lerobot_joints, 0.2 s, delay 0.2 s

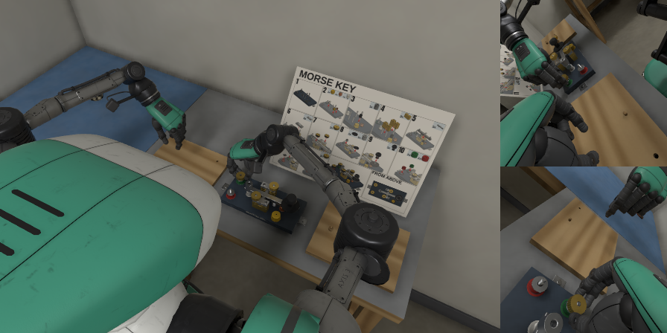R joints 85 15 -92 68 108 -53 -46, 525 82 47, 1 0 -100, 2 100 0, 17, tips 17 31 124, 21 66 126, 6 59 124, -10 43 56, -22 41 51. L joints 86 61 -87 76 123 -79 -83, 502 301 93, 0 0 -100, 6 100 0, 15, tips 15 -25 124, 15 -68 126, 6 -43 74, -10 -40 66, -21 -39 59. Torso joints 283. Base. Camera -45 -220 849, 58 28 -77, 44 -90 1
{"right_j1.pos": 84.7, "right_j2.pos": 14.8, "right_j3.pos": -92.0, "right_j4.pos": 67.7, "right_j5.pos": 108.1, "right_j6.pos": -53.0, "right_j7.pos": -45.8, "right_grip.pos": 17, "right_thumb_x.pos": 16.8, "right_thumb_y.pos": 31.0, "right_thumb_z.pos": 124.4, "right_index_x.pos": 21.5, "right_index_y.pos": 66.1, "right_index_z.pos": 126.1, "right_middle_x.pos": 6.0, "right_middle_y.pos": 59.2, "right_middle_z.pos": 124.5, "right_ring_x.pos": -9.9, "right_ring_y.pos": 42.5, "right_ring_z.pos": 55.9, "right_little_x.pos": -21.6, "right_little_y.pos": 41.4, "right_little_z.pos": 51.3, "left_j1.pos": 86.1, "left_j2.pos": 60.9, "left_j3.pos": -86.6, "left_j4.pos": 76.4, "left_j5.pos": 123.5, "left_j6.pos": -78.8, "left_j7.pos": -83.3, "left_grip.pos": 16, "left_thumb_x.pos": 14.7, "left_thumb_y.pos": -25.4, "left_thumb_z.pos": 124.4, "left_index_x.pos": 14.9, "left_index_y.pos": -68.5, "left_index_z.pos": 125.6, "left_middle_x.pos": 6.4, "left_middle_y.pos": -43.1, "left_middle_z.pos": 74.0, "left_ring_x.pos": -10.1, "left_ring_y.pos": -40.0, "left_ring_z.pos": 65.9, "left_little_x.pos": -21.1, "left_little_y.pos": -39.5, "left_little_z.pos": 59.0, "t1.pos": 283.3, "forward.pos": 0.0, "left.pos": 0.0, "turn_left.pos": 0.0}

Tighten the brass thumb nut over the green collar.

{"right_j1.pos": 84.8, "right_j2.pos": 14.9, "right_j3.pos": -92.1, "right_j4.pos": 68.1, "right_j5.pos": 108.0, "right_j6.pos": -52.8, "right_j7.pos": -45.4, "right_grip.pos": 31, "right_thumb_x.pos": 16.4, "right_thumb_y.pos": 22.4, "right_thumb_z.pos": 124.4, "right_index_x.pos": 19.4, "right_index_y.pos": 74.0, "right_index_z.pos": 126.2, "right_middle_x.pos": 5.1, "right_middle_y.pos": 67.7, "right_middle_z.pos": 124.7, "right_ring_x.pos": -9.9, "right_ring_y.pos": 41.5, "right_ring_z.pos": 57.9, "right_little_x.pos": -21.6, "right_little_y.pos": 40.4, "right_little_z.pos": 53.3, "left_j1.pos": 86.1, "left_j2.pos": 60.9, "left_j3.pos": -86.6, "left_j4.pos": 76.5, "left_j5.pos": 123.5, "left_j6.pos": -78.8, "left_j7.pos": -83.3, "left_grip.pos": 16, "left_thumb_x.pos": 14.6, "left_thumb_y.pos": -25.2, "left_thumb_z.pos": 124.4, "left_index_x.pos": 14.7, "left_index_y.pos": -68.3, "left_index_z.pos": 125.6, "left_middle_x.pos": 6.3, "left_middle_y.pos": -43.2, "left_middle_z.pos": 74.2, "left_ring_x.pos": -10.1, "left_ring_y.pos": -39.7, "left_ring_z.pos": 65.2, "left_little_x.pos": -20.9, "left_little_y.pos": -39.5, "left_little_z.pos": 59.1, "t1.pos": 283.3, "forward.pos": 0.0, "left.pos": 0.0, "turn_left.pos": 0.0}
